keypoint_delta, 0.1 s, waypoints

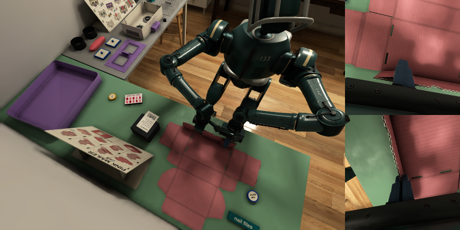R 119 881 372, 0 100 0, -44 0 -90, 3. L 243 884 281, -18 90 -40, -89 2 46, 0. Base. Camera 1720, -3 88 47, 100 4 0

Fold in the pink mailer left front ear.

R500501501497499494501499502 L514448473489500508494499499 B500500500
